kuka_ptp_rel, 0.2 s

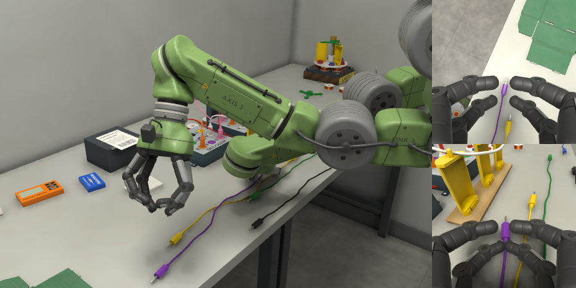R joints -52 30 36 9 74 141 -23, 485 19 27, 29 -83 -48, -95 -33 0, 12, tips 18 -14 131, 18 14 130, -18 7 144, -18 -6 144. L joints 26 -20 94 42 93 144 -74, 403 484 156, -17 43 -88, 93 37 0, 12, tips 18 14 131, 18 -14 130, -18 -16 147, -18 16 146. Torso joints 661. Base. Camera -57 864 560, 59 -68 -43, -76 -65 0

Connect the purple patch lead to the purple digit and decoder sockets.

R: PTP_REL {A1 0.53, A2 -3.16, A3 3.06, A4 3.58, A5 -0.69, A6 1.91, A7 -4.27}
L: PTP_REL {A1 -0.04, A2 -0.20, A3 -0.40, A4 0.43, A5 0.27, A6 -0.32, A7 0.37}
L: GRIP(12.0)
SET_torso({t1 2.7})
